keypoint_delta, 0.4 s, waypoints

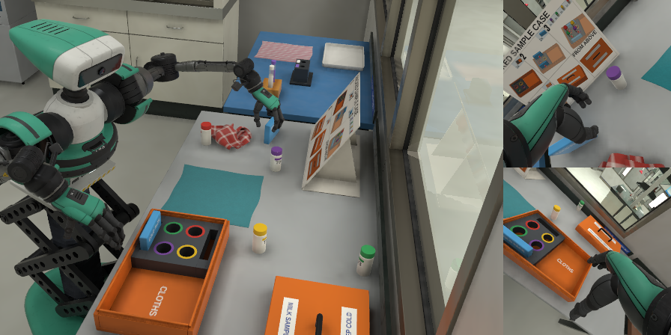R -316 780 881, 1 100 0, 100 -1 -5, 96, tips 15 -12 123, 21 106 124, 4 106 125, -13 107 122, -28 104 102. L 94 907 1648, 0 100 -1, -92 0 40, 46, tips 15 -16 124, 24 -77 126, 6 -78 125, -10 -40 66, -21 -39 59. Base. Camera 1014, 2 55 83, 100 -4 0

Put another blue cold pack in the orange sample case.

R500499500 L539493602507500499498499502t499500500i500500500m500500500r500500500l501500499 B500500500
